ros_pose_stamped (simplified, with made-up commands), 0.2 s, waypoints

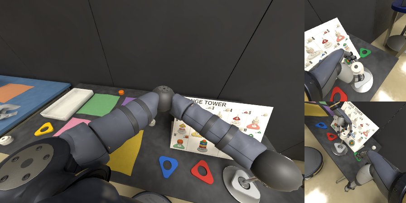R 343 -484 222, -13 12 -98, 72 70 -1, 96, tips 16 -12 123, 24 105 124, 7 106 125, -10 41 66, -22 39 59. L 399 -250 168, -5 -42 -91, -100 9 1, 42, tips 15 -16 124, 24 -73 125, 6 -74 125, -10 -43 55, -22 -41 51. Base. Head 30 42. Camera 123 42 588, 64 37 -67, 50 -87 0
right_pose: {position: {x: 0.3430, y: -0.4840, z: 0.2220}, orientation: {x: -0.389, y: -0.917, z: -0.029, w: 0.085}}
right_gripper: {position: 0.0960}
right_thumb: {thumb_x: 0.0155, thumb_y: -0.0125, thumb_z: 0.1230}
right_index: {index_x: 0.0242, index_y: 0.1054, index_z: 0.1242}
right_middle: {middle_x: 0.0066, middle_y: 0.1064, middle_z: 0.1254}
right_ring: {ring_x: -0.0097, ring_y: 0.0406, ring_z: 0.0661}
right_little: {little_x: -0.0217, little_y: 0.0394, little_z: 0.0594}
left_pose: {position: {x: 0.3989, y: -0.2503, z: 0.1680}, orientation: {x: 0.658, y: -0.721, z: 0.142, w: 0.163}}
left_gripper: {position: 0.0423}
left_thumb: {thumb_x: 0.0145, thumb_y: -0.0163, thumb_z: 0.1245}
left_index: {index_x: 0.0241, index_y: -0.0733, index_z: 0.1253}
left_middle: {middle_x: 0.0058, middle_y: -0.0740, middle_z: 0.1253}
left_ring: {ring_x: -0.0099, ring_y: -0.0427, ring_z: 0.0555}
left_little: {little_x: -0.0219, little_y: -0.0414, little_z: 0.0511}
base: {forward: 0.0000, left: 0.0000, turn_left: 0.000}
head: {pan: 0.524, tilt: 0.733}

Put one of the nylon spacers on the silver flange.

right_pose: {position: {x: 0.3431, y: -0.4838, z: 0.2221}, orientation: {x: -0.389, y: -0.917, z: -0.029, w: 0.085}}
right_thumb: {thumb_x: 0.0158, thumb_y: -0.0127, thumb_z: 0.1232}
right_index: {index_x: 0.0241, index_y: 0.1050, index_z: 0.1243}
right_middle: {middle_x: 0.0067, middle_y: 0.1069, middle_z: 0.1247}
right_ring: {ring_x: -0.0098, ring_y: 0.0408, ring_z: 0.0650}
right_little: {little_x: -0.0215, little_y: 0.0394, little_z: 0.0594}
left_pose: {position: {x: 0.3990, y: -0.2506, z: 0.1618}, orientation: {x: 0.658, y: -0.721, z: 0.142, w: 0.163}}
left_gripper: {position: 0.0278}
left_thumb: {thumb_x: 0.0163, thumb_y: -0.0354, thumb_z: 0.1206}
left_index: {index_x: 0.0231, index_y: -0.0640, index_z: 0.1235}
left_middle: {middle_x: 0.0062, middle_y: -0.0645, middle_z: 0.1224}
left_ring: {ring_x: -0.0100, ring_y: -0.0429, ring_z: 0.0552}
left_little: {little_x: -0.0207, little_y: -0.0396, little_z: 0.0527}
head: {pan: 0.517, tilt: 0.731}
